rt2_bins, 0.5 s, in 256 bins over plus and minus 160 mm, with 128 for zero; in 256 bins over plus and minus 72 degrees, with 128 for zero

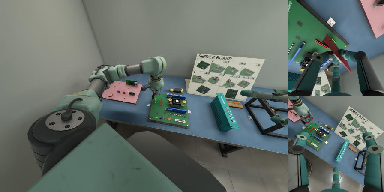R 456 -130 372, 60 53 -60, 60 -79 -11, 142, tips 0 -82 147, 71 41 147, -71 41 147. L 498 263 105, 24 5 -97, -18 98 0, 2, tips 0 14 145, 2 -4 144, -7 -4 143. Base. Head 38 48. Camera 88 49 576, 52 41 -75, 61 -79 0

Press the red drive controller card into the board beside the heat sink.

0 128 127 128 128 128 128 0 128 128 128 128 128 128 128 128 128 132 95 108 126 146 146 166 128 128 128 128 128 128 128 128 128 128 128 128 128 128
